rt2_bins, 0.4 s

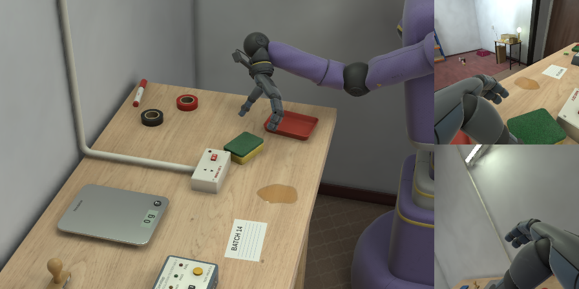R 419 68 439, 8 97 -24, 95 0 32, 83, tips 17 -11 104, 26 92 107, 7 92 107. L 567 386 83, 25 56 -79, 91 -41 0, 82, tips 17 8 105, 26 -90 107, 7 -90 107. Camera 245 1902 1094, 22 -79 -58, -96 -27 -1

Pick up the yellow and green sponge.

0 128 128 128 128 128 128 0 128 128 128 128 128 128 128 128 128 142 155 105 128 128 128 1 128 128 128 128 128 128 128 128 128
